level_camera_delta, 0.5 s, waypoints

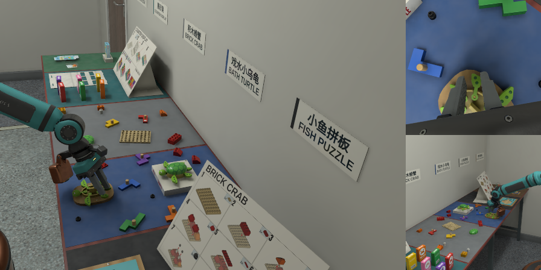R -266 783 975, 44 89 -14, -23 -3 -97, 24. Camera 826, 4 50 87, 100 -8 0

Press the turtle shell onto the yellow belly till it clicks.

R439481642528555514555
